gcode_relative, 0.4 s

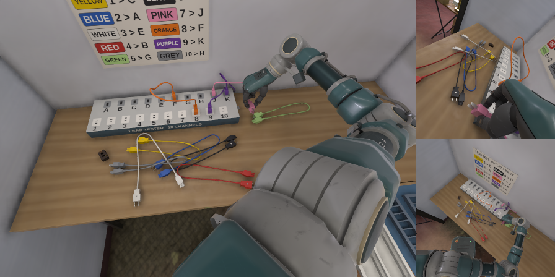R 335 -512 156, -7 5 -100, 62 79 0, 2, tips 15 35 124, 16 59 125, 7 45 63, -10 43 56, -22 42 51. Base. Head -45 57. Camera 101 -56 692, 38 -38 -84, -71 -71 0

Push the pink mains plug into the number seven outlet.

G91 G1 X-63.7 Y18.5 Z12.0 A-14.1 B0.3 C-16.8 S0.0
M100 (base) 0.1 0.1 0.0
